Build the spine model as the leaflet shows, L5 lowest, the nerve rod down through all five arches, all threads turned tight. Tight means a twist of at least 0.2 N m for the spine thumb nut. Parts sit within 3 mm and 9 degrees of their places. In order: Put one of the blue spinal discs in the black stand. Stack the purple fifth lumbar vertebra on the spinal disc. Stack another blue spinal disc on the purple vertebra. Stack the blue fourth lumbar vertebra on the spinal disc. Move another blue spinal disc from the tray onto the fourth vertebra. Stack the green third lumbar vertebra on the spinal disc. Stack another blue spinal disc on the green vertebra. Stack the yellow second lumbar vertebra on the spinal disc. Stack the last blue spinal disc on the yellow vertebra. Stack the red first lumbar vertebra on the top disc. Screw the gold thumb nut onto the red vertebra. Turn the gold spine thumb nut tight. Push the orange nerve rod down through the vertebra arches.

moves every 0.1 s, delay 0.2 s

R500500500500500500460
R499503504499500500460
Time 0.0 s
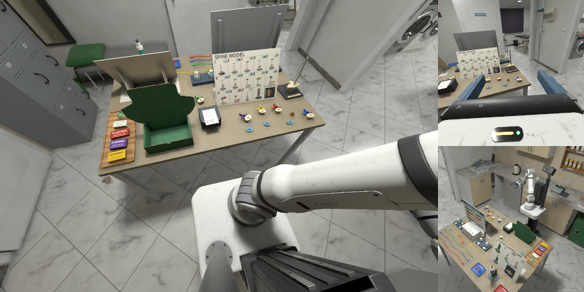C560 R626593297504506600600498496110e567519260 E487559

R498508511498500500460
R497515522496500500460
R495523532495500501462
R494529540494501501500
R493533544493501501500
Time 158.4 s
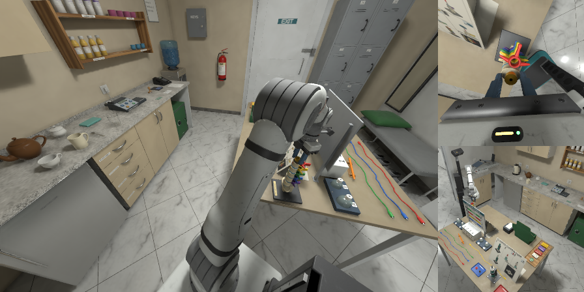C540 R594623372500600499522499403036e532530312 E448539

hold
hold
hold
R500500500500504500500
R500500500500524500500
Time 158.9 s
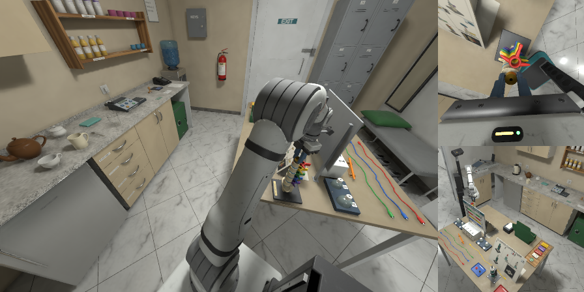C540 R593623372500600499523499403023e532530312 E448539

R500500500501546500500
R500500500501558500500
R500500500500560500500
R500500500500561500500
R500500500501561500500
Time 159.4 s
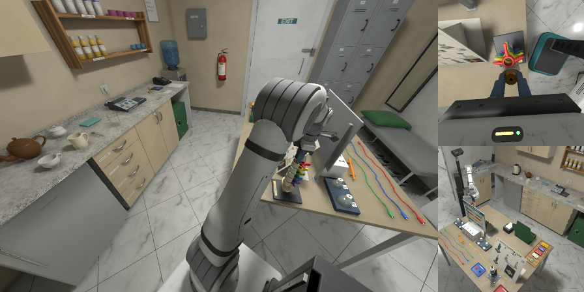C540 R593623372500600500472500404023e532530312 E448539

R500500500501561500500
R500500500500561500500
R500500500500561500500
R500500500500560500500
R500500500500560500500
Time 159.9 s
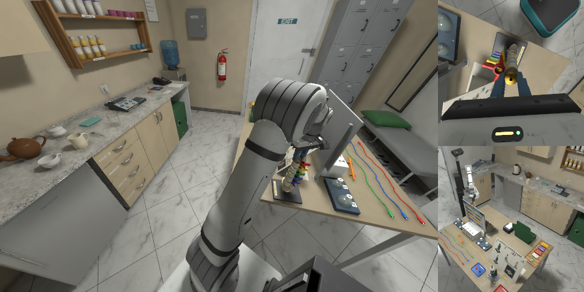C540 R594623372500600500401500488023e532530312 E448539

R500500500500561500500
R500500500500561500500
R500500500500561499500
R500500500501561499500
R500500500501561500500
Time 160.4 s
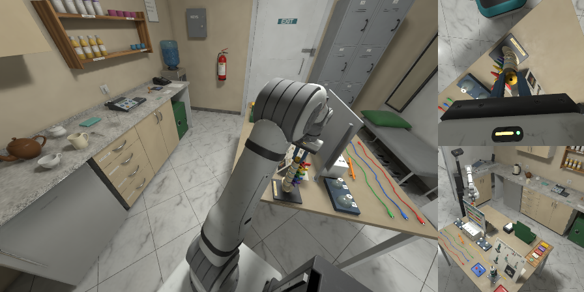C540 R594623372500600499440500580023e532530312 E448539

R500500500501561500500
R500500500501561500500
R500500500501560500500
R500500500501560500500
R500500500501561500500
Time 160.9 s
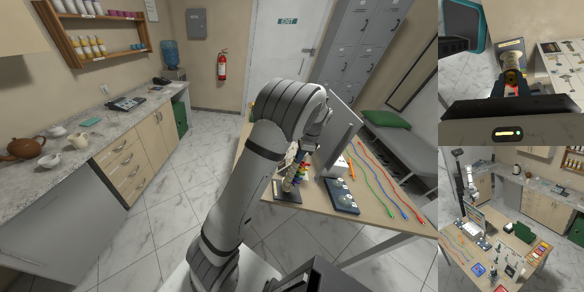C540 R593623372500600499531501595023e532530312 E448539

R500500500501561500500
R500500500501561499500
R500500500501561499500
R500500500501561499500
R500500500500557500500
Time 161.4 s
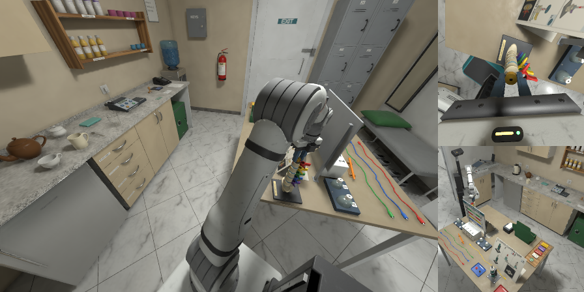C540 R593623372500600500600500509023e532530312 E448539

R500500500500537500500
R500500500500515500500
hold
hold
R500500500500500500513
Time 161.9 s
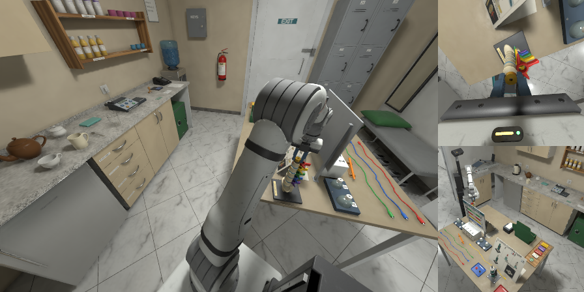C540 R594623372500600500585500447023e532530312 E448539

hold
hold
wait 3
R500500500500496500500
R500500500500477500500
R500500500500455500500
